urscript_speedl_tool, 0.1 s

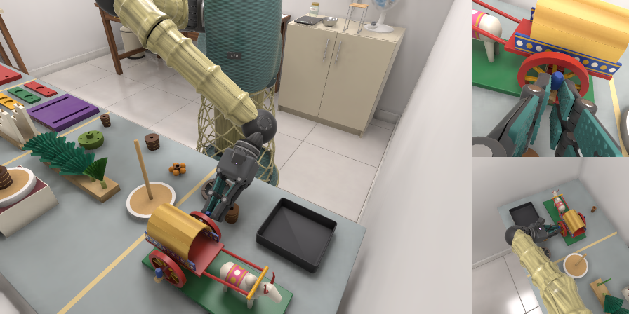R -41 505 414, -45 54 -71, -84 1 55, 11. Camera 581, 1 64 77, 100 -2 0

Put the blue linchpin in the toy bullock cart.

speedl(in_tool([-0.019, 0.002, 0.014, 0.00, 0.00, 0.00]), a=5)
rq_move(240)
